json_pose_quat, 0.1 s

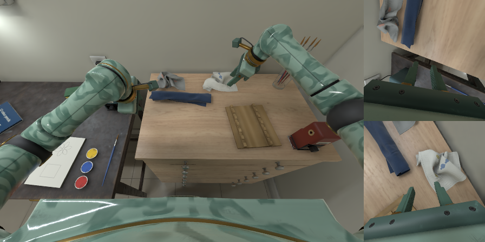R 622 -223 927, 25 28 -93, 92 -36 14, 48. L 473 164 936, 43 0 -90, -90 1 -43, 30. Base. Head 0 58. Camera 143 0 1339, 53 0 -85, 0 -100 0
{"right": {"position": [0.622, -0.223, 0.927], "rotation": [0.043, -0.805, -0.563, -0.183], "gripper": 0.048}, "left": {"position": [0.473, 0.164, 0.936], "rotation": [0.154, -0.687, 0.693, -0.156], "gripper": 0.030}, "base": [0.000, 0.000, 0.000], "head": [0.001, 1.013]}

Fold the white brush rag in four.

{"right": {"position": [0.628, -0.229, 0.925], "rotation": [0.040, -0.849, -0.496, -0.177], "gripper": 0.045}}
